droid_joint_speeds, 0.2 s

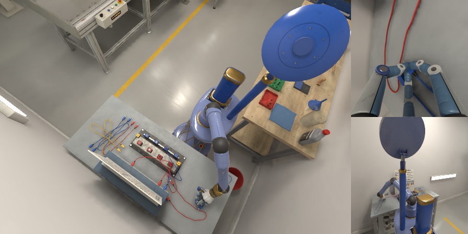R joints -25 55 19 90 -87 48 -56, 621 255 17, 62 -24 -74, -69 27 -67, 6, tips 0 -8 144, 9 3 145, -14 5 145. Torso joints 558. Base. Camera 661 -23 1315, -35 -15 -92, -54 84 7

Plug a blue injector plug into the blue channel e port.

[0.00, 0.00, 0.00, 0.00, 0.00, 0.00, 0.00, 0.89, 0.000, 0.000, 0.000, 0.000, 0.000, -0.005, 0.000, 0.000, 0.000, 0.000, 0.000, 0.000, 0.00]
